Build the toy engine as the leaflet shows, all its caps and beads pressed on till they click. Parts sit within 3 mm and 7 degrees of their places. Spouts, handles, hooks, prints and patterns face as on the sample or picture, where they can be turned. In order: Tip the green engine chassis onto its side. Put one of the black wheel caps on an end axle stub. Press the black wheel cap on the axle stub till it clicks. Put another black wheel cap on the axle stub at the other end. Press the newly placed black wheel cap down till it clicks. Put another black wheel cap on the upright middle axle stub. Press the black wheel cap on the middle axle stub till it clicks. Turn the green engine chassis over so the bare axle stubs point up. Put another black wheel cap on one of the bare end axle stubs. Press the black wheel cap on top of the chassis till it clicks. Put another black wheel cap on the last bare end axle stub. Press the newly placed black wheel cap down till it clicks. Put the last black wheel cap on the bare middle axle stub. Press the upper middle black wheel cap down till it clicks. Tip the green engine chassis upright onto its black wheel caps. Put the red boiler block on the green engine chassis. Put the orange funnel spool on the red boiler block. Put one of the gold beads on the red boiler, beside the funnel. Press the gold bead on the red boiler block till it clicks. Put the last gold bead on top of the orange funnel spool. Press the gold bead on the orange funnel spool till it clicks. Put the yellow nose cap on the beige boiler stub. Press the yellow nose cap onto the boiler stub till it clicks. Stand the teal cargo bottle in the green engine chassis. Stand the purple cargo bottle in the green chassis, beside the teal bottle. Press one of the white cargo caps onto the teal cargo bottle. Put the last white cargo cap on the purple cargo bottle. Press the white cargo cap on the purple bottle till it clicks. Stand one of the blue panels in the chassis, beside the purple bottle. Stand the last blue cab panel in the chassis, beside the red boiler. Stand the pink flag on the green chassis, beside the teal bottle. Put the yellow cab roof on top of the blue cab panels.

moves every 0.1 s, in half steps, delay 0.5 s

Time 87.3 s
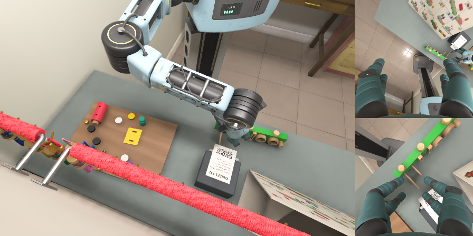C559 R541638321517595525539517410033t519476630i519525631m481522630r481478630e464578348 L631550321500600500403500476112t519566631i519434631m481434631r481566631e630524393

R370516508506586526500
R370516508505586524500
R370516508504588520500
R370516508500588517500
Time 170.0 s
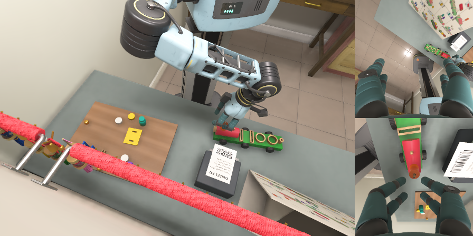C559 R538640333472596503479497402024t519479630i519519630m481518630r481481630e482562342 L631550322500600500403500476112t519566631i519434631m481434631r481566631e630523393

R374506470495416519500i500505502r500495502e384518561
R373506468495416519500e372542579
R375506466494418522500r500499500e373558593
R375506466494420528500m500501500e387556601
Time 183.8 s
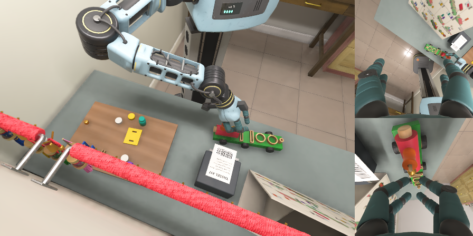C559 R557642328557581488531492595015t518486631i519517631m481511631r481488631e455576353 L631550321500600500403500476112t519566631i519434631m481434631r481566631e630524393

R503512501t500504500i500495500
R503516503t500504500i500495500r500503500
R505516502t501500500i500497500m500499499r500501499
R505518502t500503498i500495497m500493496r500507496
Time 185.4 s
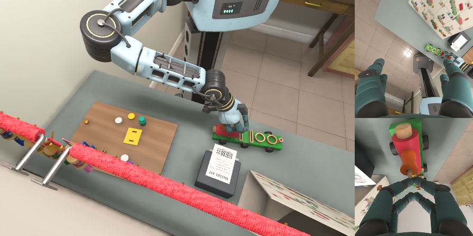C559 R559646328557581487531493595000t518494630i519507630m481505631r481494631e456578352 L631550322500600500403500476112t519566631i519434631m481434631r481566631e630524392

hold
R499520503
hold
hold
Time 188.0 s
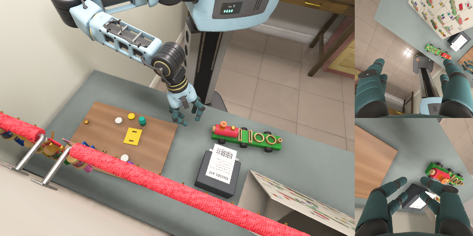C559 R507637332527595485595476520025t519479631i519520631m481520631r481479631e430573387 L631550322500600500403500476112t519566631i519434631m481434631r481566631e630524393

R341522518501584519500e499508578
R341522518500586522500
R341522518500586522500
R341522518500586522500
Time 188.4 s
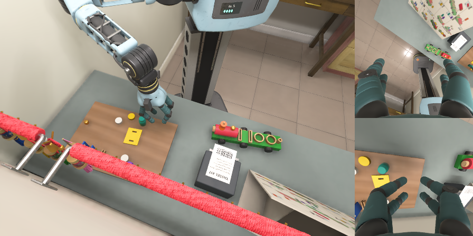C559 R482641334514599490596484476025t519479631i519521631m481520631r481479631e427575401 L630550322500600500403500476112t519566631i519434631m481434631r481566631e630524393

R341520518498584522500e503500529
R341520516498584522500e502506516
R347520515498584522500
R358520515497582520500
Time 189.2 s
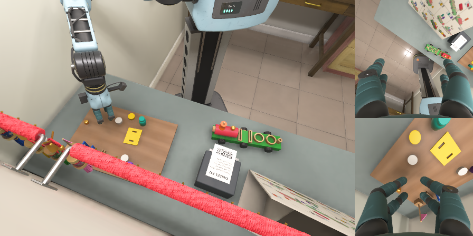C559 R432648339484598492541499409025t519479631i519521631m481520631r481479631e427576417 L630550322500600500403500476112t519566631i519434631m481434631r481566631e630524393

R489502504
R497500503499502503500
hold
hold
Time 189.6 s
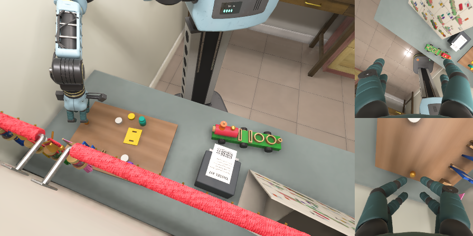C559 R414651340474597499508501400025t519479631i519521631m481520631r481479631e427575414 L630550321500600500403500476112t519566631i519434631m481434631r481566631e630524393

hold
hold
hold
hold
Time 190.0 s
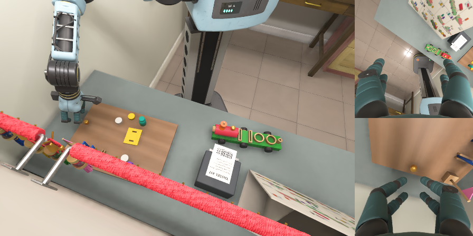C559 R411652341473596499505500400025t519479631i519521631m481520631r481479631e427575414 L631550322500600500403500476112t519566631i519434631m481434631r481566631e630524393

R501514504
R501530504
R501544504499500498500
R503548503
R501544504
R501536504t500505500i500494500m500495500r500505500e500506489
R501522502
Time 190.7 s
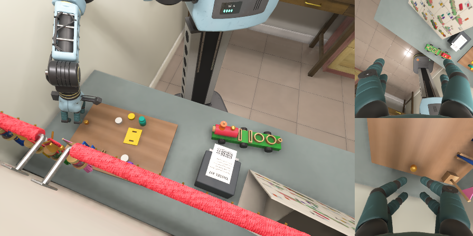C559 R411653341472596499504500400025t519479631i519521631m481520631r481479631e427575414 L630550322500600500403500476112t519566631i519434631m481434631r481566631e630524393

R503512501m500495500r500505500
Rt500505500i500494500m500495500r500505500
Rt500505500i500494500m500495500r500505500
Rt500499500i500499500m500495500r500505500
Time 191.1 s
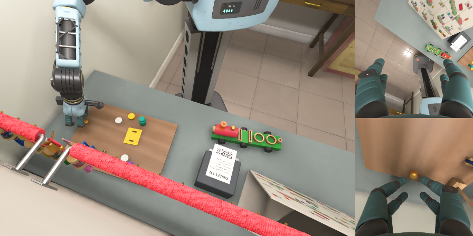C559 R412661341473596499504500400025t519479631i519520631m481520631r481479631e427575411 L630550321500600500403500476112t519566631i519434631m481434631r481566631e630524393

Rm500495500r500505500
Rm500495500r500505500
Rm500495500r500505500
Rm500495500r500505500
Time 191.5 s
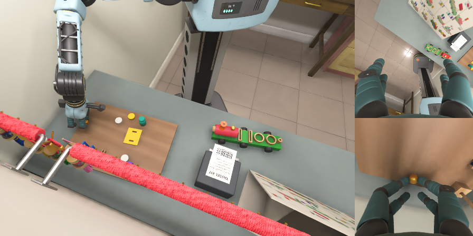C559 R412663341473596499504500400014t519485631i519515632m481514631r481485631e427576411 L631550322500600500403500476112t519566631i519434631m481434631r481566631e630524393

Rt500502499i500496498m500497498r500503498
Rt500507497i500488495m500490495r500509495
Rt500512496i500481492m500484491r500516491
Rt500512495i500480491m500483490r500517490
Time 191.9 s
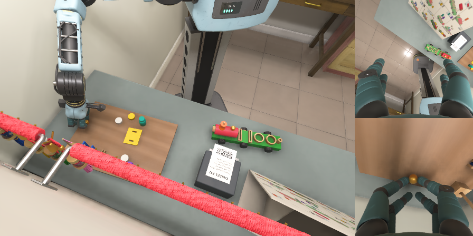C559 R412663341473596499504500400015t519483631i519515631m481509631r481491631e427576411 L630550322500600500403500476112t519566631i519434631m481434631r481566631e630524393

Ri500481492r500516491
Rm500484491
Rt500511496
hold
R501496502
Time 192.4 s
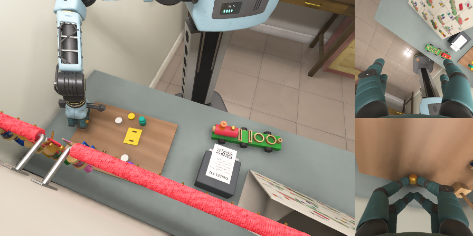C559 R412663341473596499504500400011t519485630i519513630m481505630r481494630e427576410 L630550321500600500403500476112t519566631i519434631m481434631r481566631e630524393

R510478503
R526460500
R568448497
R609444493
R643446491e500502478
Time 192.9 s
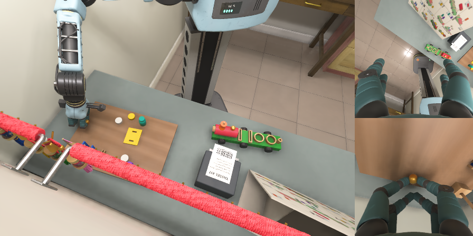C559 R412663341473596499504500400011t519485630i519513631m481505630r481494630e427576410 L631550322500600500403500476112t519566631i519434631m481434631r481566631e630524393

R660448491501502502500e500506461
R668448489
R671450491500502500500
R673452492
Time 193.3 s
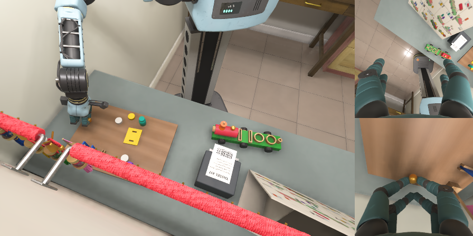C559 R420656340473596499504500400011t519485630i519512631m481505630r481494630e427575412 L630550322500600500403500476112t519566631i519434631m481434631r481566631e630524393

R674454494
R675458491
R675464491500502500500
R677468490
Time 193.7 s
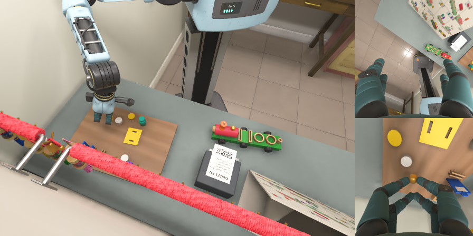C559 R445648338472596499504500400011t519485630i519512631m481505630r481494630e427576405 L630550321500600500403500476112t519566631i519434631m481434631r481566631e630524393

R679474491e586478343
R679478491e606476348 Le499504496
R680482493e625478358
R680484493499502498500e639484372 Le496508495
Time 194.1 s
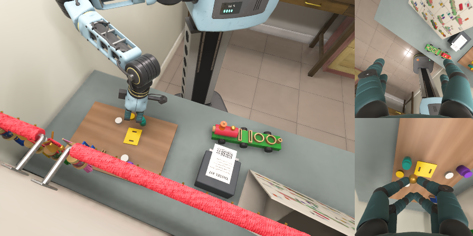C559 R472642336472596499503500400011t519485630i519512631m481505630r481494630e430574386 L630550322500600500403500476112t519566631i519434631m481434631r481566631e630524393

R681486491e647488388
R679488491e656494406 Le501498497
R674492494e654500426
R647498496e635504449
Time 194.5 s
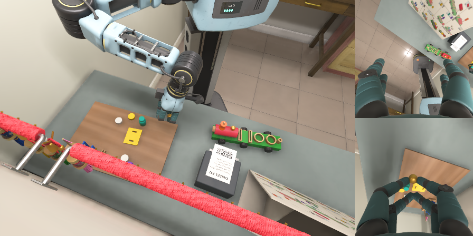C559 R499638334472596499503500400011t519485630i519512631m481505630r481494630e445570362 L631550321500600500403500476112t519566631i519434631m481434631r481566631e630524393

R613502498
R571504500
hold
hold
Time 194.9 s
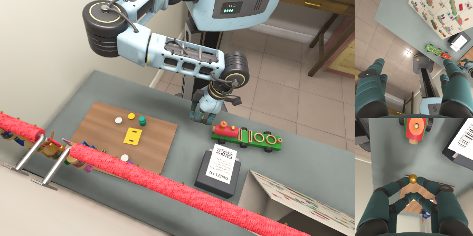C559 R527637332471596499502500400011t519485630i519512631m481505630r481494630e469569345 L631550321500600500403500476112t519566631i519434631m481434631r481566631e630523393

hold
hold
hold
hold
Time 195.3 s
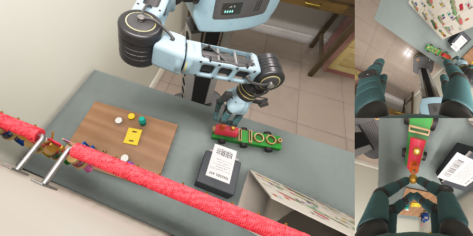C559 R541637332472596499502500400011t519485630i519512631m481505630r481494630e482570341 L631550322500600500403500476112t519566631i519434631m481434631r481566631e630524393

hold
R498500501500502500500
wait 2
R498500501
hold
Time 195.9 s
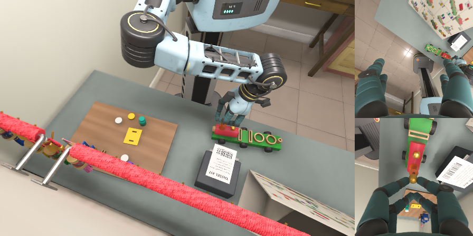C559 R542637332472596499502499400011t519485630i519512631m481505630r481494630e482570341 L631550322500600500403500476112t519566631i519434631m481434631r481566631e630524393

hold
hold
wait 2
R494508502
R490516502501500497500
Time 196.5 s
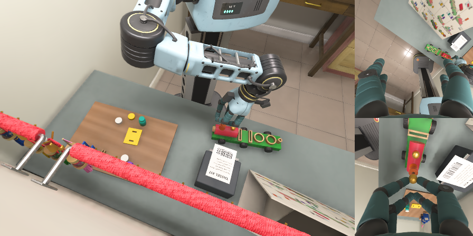C559 R541637331472596499501500400011t519485630i519512631m481505630r481494630e482570341 L631550322500600500403500476112t519566631i519434631m481434631r481566631e630524393

R490520502
R492520501
R496518501
R498518501
R499516503
R496516501
hold
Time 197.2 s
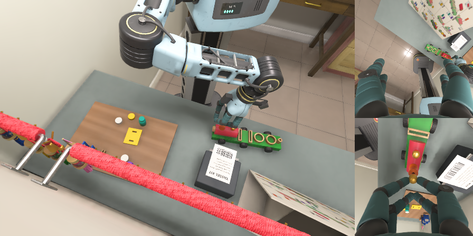C559 R540640331473596500501500400011t519485630i519512631m481505630r481494630e481571342 L631550322500600500403500476112t519566631i519434631m481434631r481566631e630524393

hold
R498506501
hold
hold
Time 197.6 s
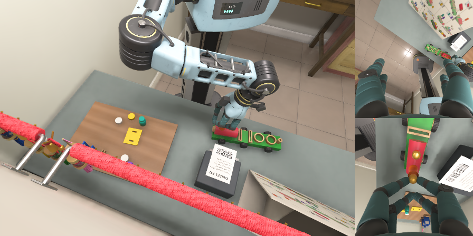C559 R540642331473596500501500400011t519485630i519512631m481505630r481494630e481572342 L631550322500600500403500476112t519566631i519434631m481434631r481566631e630524393

R499500503
R501496502t500508497i500486494m500488494r500512494
R501494502t500503499i500495498m500496498r500504498
R501494502t500499500i500501500m500501500r500499500
R501494502t500497500i500503500m500503500r500497500
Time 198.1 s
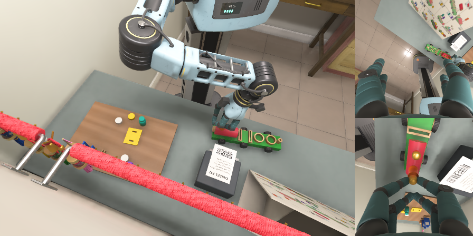C559 R540643331474597500501500400010t518485630i519512630m481505630r481494630e480573342 L631550322500600500403500476112t519566631i519434631m481434631r481566631e630524393

R501492502t500496500i500505500m500504500r500495500
R499484503
R500474504m500505500r500495500
R500468504t500501500i500502500m500509500r500492500
R500468504t500503501i500496500m500497501r500502501
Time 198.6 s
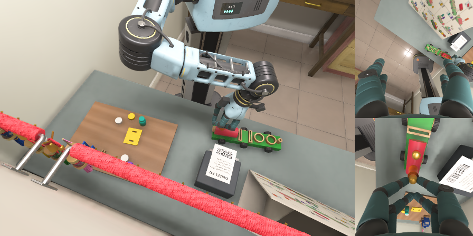C559 R540642331473596500501500400014t518484630i519513631m481507630r481493630e481572342 L631550321500600500403500476112t519566631i519434631m481434631r481566631e630524393

R500476504m500497501r500503501
R499488503t500503501m500497501r500503501
Rt500505500i500496500m500495500r500504500
R501502502t500505500i500496500m500495500r500505500
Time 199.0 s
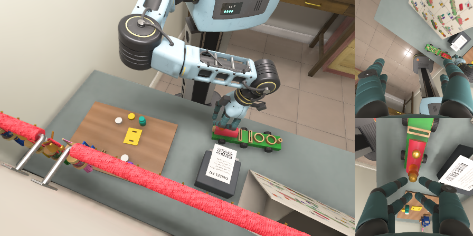C559 R540640331473596500501500400021t518480630i519517631m481511630r481488630e480571342 L631550322500600500403500476112t519566631i519434631m481434631r481566631e630524393

R501504502t500505500i500496500m500495500
Rt500505500i500496500m500496500r500505500
R499504503t500505500i500496501r500504500
R499504503t500505500i500496501
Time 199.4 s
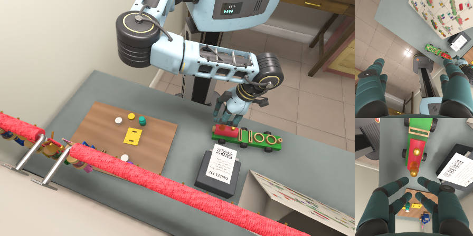C559 R540636332473596500501500400014t518484631i519514631m481510631r481489631e480570342 L631550322500600500403500476112t519566631i519434631m481434631r481566631e630524393

R499508503t500505500i500496500
R498514501t500503499i500497499m500494498r500506498
R498518501t500507497i500490495m500488494r500512494
R496520501
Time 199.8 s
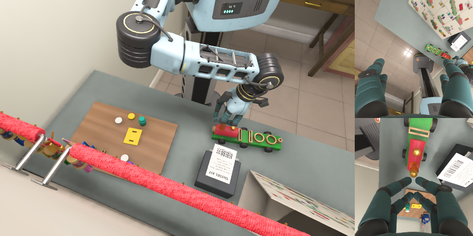C559 R540637332473596500501500400003t518490631i519510631m481506632r481492632e480570342 L631550322500600500403500476112t519566631i519434631m481434631r481566631e630524393

R497520503t500505497i500491496m500488495r500511495
R494526502t500506497m500488495
hold
hold
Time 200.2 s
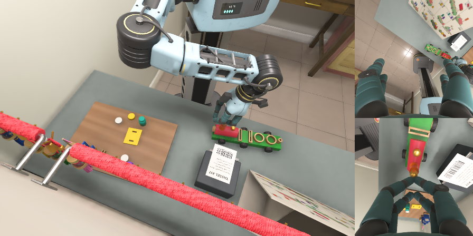C559 R540639332473596500501500400000t518494631i519507632m481506632r481493632e480571342 L631550322500600500403500476112t519566631i519434631m481434631r481566631e630524393

Rt501506498r500511495
hold
hold
R498514501
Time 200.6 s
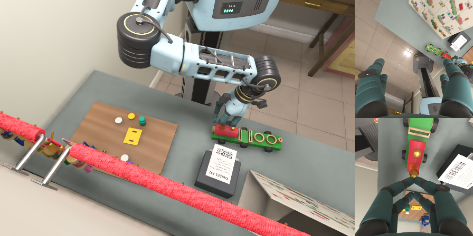C559 R540639332474597499501500400000t518494630i519507631m481505632r481494632e480572342 L631550322500600500403500476112t519566631i519434631m481434631r481566631e630524393

R498504501e510494498
R500494500
R499486503t501505498i500491497
R491476514t500500499i500498498m500496497r500504497
R476472531500500504500t500489500i500511500m500510499r500491499
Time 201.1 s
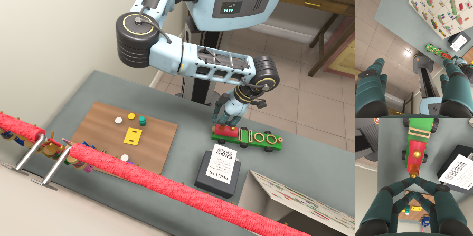C559 R540639332475597499501500400000t518494630i519507631m481505632r481494632e479572342 L631550322500600500403500476112t519566631i519434631m481434631r481566631e630524392

R439484552503506512500t500483500i500519500m500519499r500482499
R401502565504512522500t500483501i500518501m500519500r500482500
R372518572507518528500
R356524572508518531500e416508533
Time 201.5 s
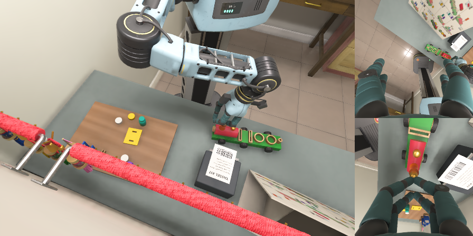C559 R540639332474597500501500400000t519494630i519506631m481505632r481494632e480570342 L631550321500600500403500476112t519566631i519434631m481434631r481566631e630524393

R346528567508518531500e411508542
R340528559507518534500e408510551
R338528547507520534500e407512558
R334528531505518535500e410512566
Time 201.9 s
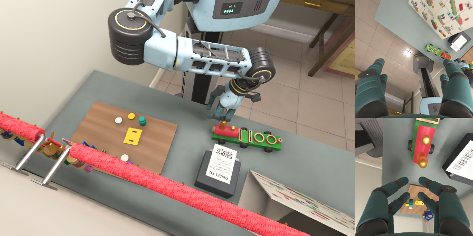C559 R530637339468595502498501400028t519477631i519522631m481521631r481479631e471570344 L631550322500600500403500476112t519566631i519434631m481434631r481566631e630523393

R334528514504518533500
R331528502504516533500
R334528493505516535500
R339528491504516533500
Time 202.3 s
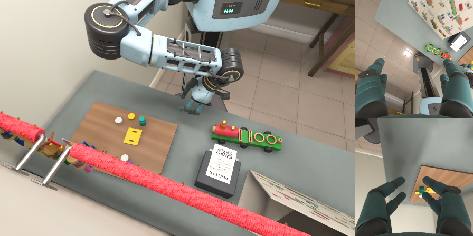C559 R506641349453588509487503401034t518475631i519525631m481525631r481475631e457571352 L631550322500600500403500476112t519566631i519434631m481434631r481566631e630523393

R365528491502512527500
R396526494502508521500
R437518497
hold
